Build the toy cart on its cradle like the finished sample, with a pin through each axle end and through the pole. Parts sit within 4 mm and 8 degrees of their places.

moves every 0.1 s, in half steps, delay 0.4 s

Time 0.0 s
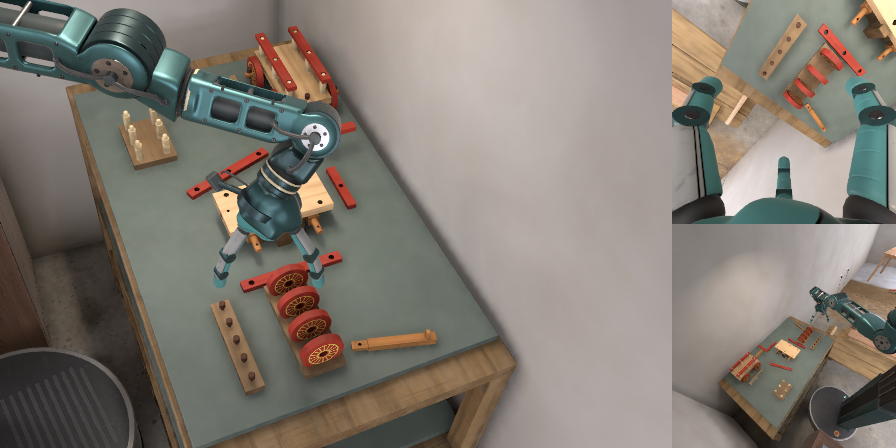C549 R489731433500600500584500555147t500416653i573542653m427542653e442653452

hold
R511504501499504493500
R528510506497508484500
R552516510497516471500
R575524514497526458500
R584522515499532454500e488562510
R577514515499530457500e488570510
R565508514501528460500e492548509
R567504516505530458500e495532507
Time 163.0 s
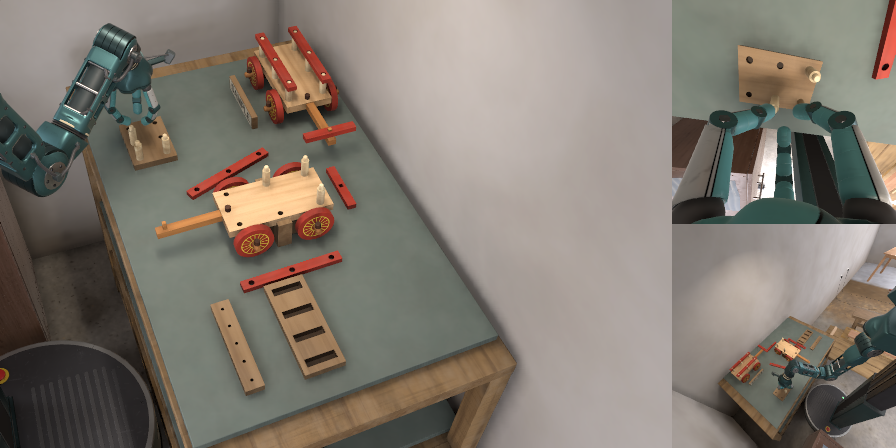C549 R409779563501600500507500400025t500479653i518511652m482510653e382747491

hold
R500508500
R499518498t500501500i499499500m501499500
R500530497t500505500i496498500m505497500
R500534500t500505500
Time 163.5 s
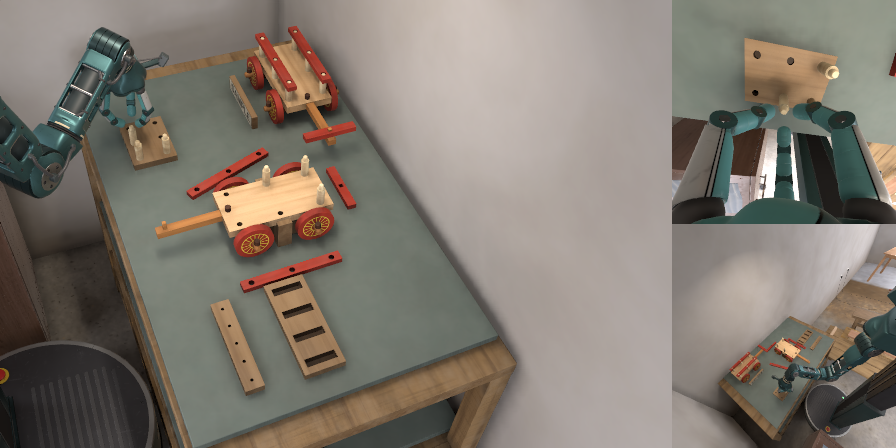C549 R408781564501600500507500400025t500479653i518511652m482510653e382748490

R500534500t500505500i496497500m505497500
R500530500t500505500i496497500m505497500
R500520500t500505500i496497500m505497500
Rt500501499i499499499m502499499
Rt500504497i493496496m507496495
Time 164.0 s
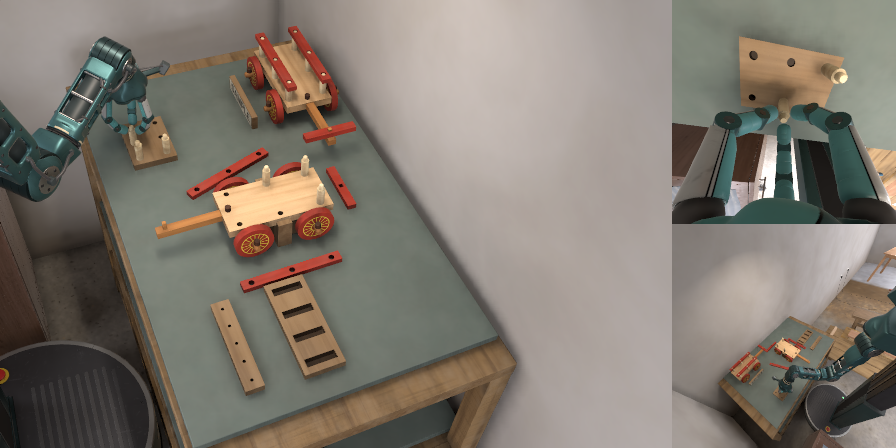C549 R408788564501600500507500400015t500484653i515508653m486508653e381748488

Rt500508495i488493493m512493492
Rt500511495i486492492m514492491
hold
hold
R500486500
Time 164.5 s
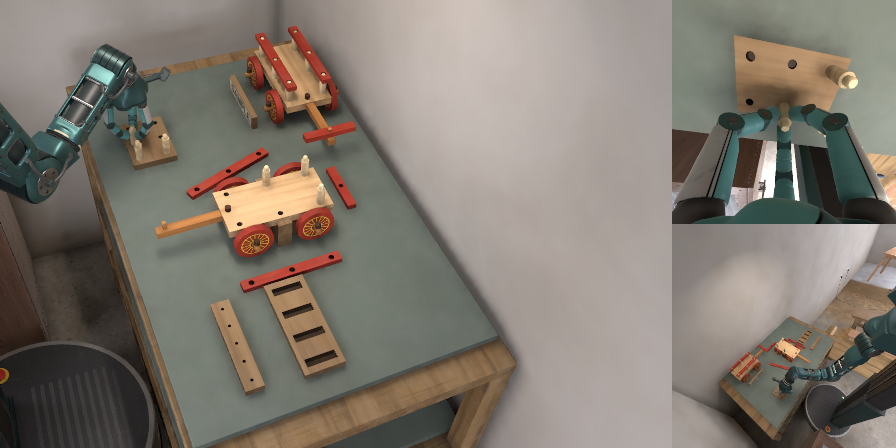C549 R408791564501600500507500400011t500486652i513507652m489507652e381748488

R502466499
R514446492
R532438476498502501500
R555446460498504501500
R575464447500504500500
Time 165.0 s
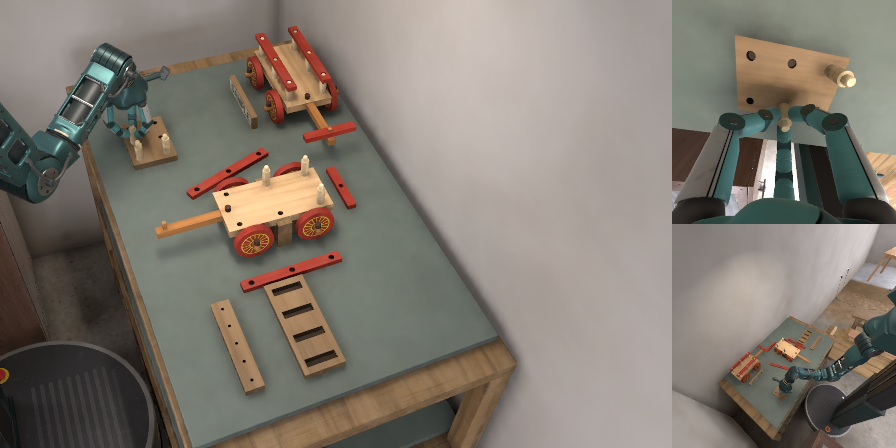C549 R408788564501600500507500400010t500487652i513507652m489506652e381748488

R585478439500506500500
R588480437500506500500
R588480437498506501500
R588480437497506500500
R586480438499506498500
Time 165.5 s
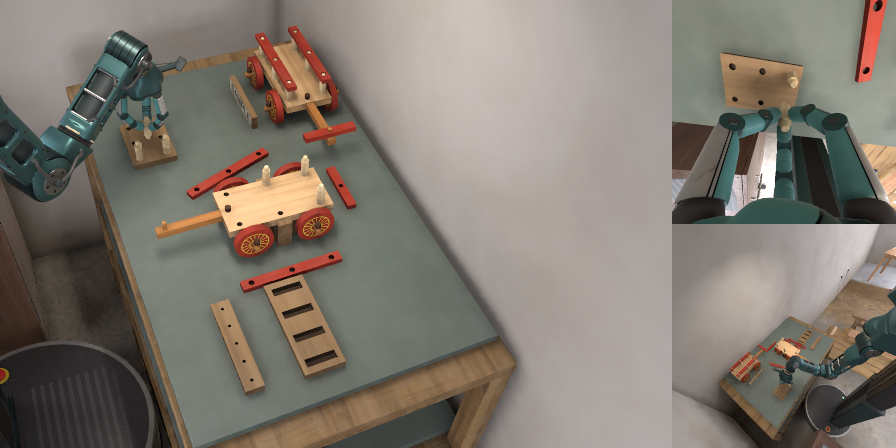C549 R422777553501600501504501400010t500487652i513507652m489506652e387748488

R586480438499506498500
R586480438500506500500
R589480438500506500500
R588482437499506498500
R586480438499506498500
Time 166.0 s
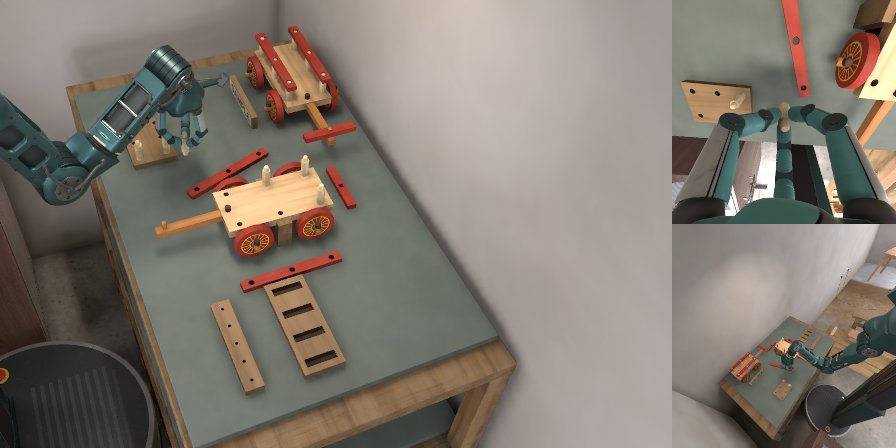C549 R445771537501600500498500400010t500487652i513507652m489506652e397745486

R586480438499506498500
R586480438
R586480438500506500500
R588480440500506500500
R582500442499506498500
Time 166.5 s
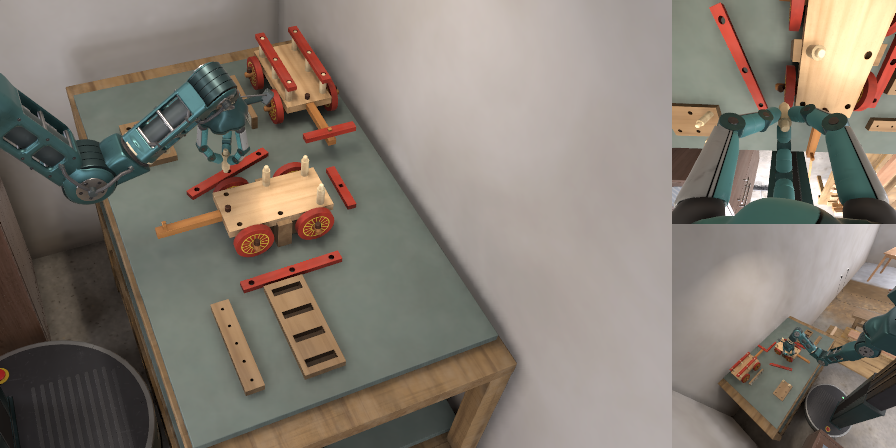C549 R467766521501600500493500400010t500487652i513507652m489506652e411740482

R572526449499504498500
R548544464499504498500
R523546484
R505532496
R498514501i486492492m513493493
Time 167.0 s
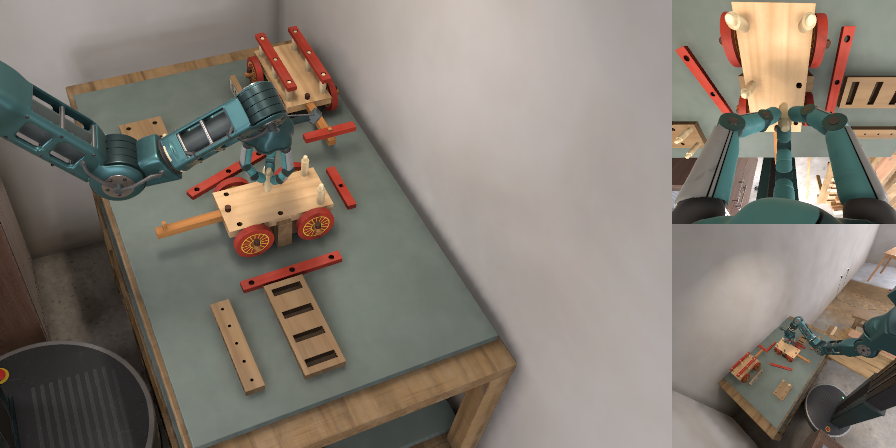C549 R488766507500600500489500401010t500487652i513507652m489506652e425731477

hold
hold
R500500500
R500502500
R498506501500498497500
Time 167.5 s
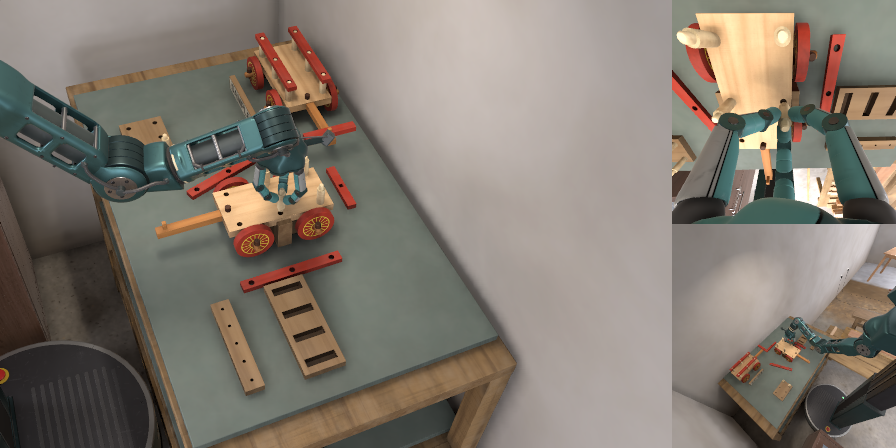C549 R491772504501600499488500401010t500487652i512507652m489507652e426731476

R497508503
R498506504
R501506502499500498500
R500510500m514493493
R499512498m514494493
R500512500t500509495m514494492
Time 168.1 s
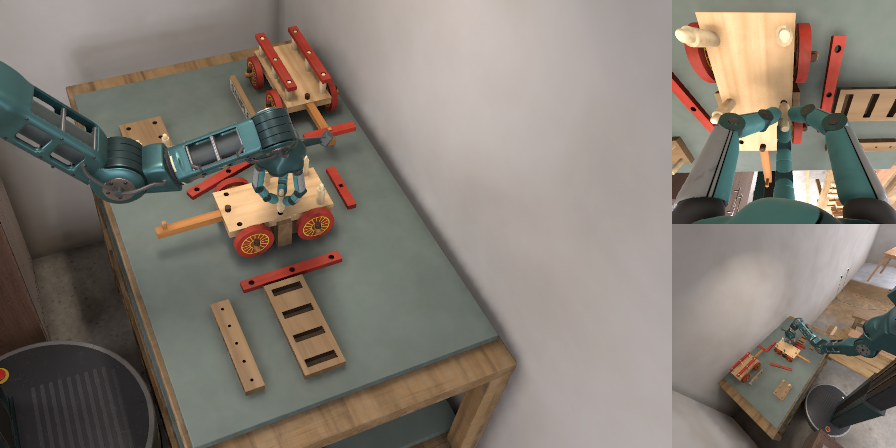C549 R491773505502600500488500401010t500487652i512507652m489507652e425732476

R500512500m514494492
R500510500m514494492
Rm514494493
Rm514494493
Rm514494493
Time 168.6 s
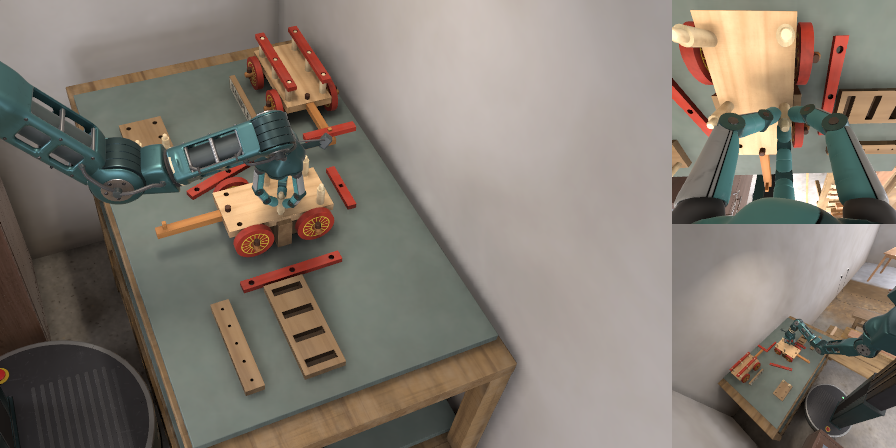C549 R491776505503600499489499401010t500487652i512507652m489506652e424732476

Rt500509496m514494493
Rt500505498i492496496m508496496
R500500500500498500500t500501500i499500500m501500500
Rt500499500i501500500m499500500
Rt500499500i501501500m499501500
Rt500498499i501501499m498501499
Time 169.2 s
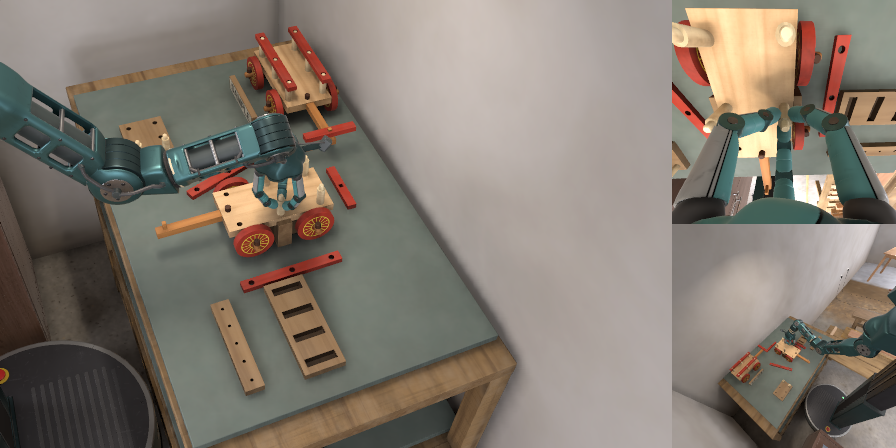C549 R491777505503600499488499401010t500487652i513507652m489507652e424732476

Rt500497499i502501499
R500492500t500495500i504502500m495503500
R500472500
R495456504
R483450514500498500500t500498500
R464462532501496502500
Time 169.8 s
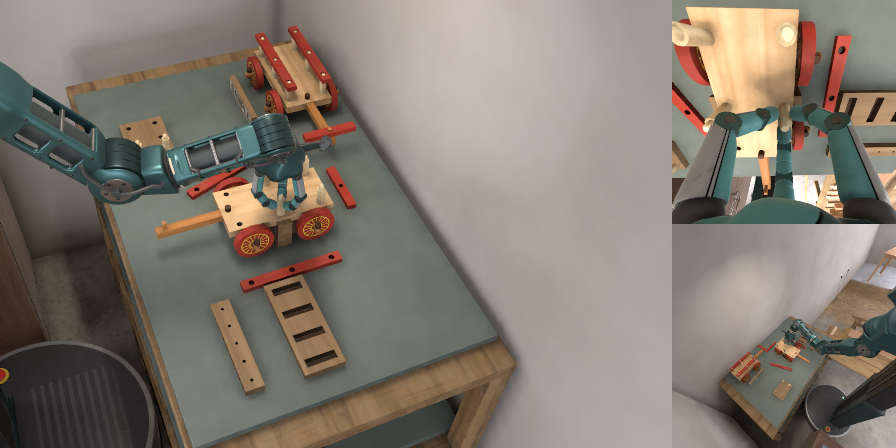C549 R491777505503600499489499401017t500483652i515509652m486508652e424732476

R439486552501494502500
R422508566500494503500
R416516571498494501500
R416516571500494500500
R416518568501494502500
